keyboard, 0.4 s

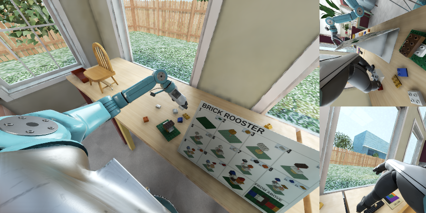R 600 271 76, 41 71 57, 87 -50 1, 96, tips 15 -12 123, 21 106 124, 4 106 125. L 134 443 436, 41 85 34, -63 0 77, 15, tips 15 -27 124, 15 -67 125, 6 -45 63. Base. Head 36 46. Camera 584, 0 72 69, 100 0 0

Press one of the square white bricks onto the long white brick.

L> x15 B 19 -84 12.6
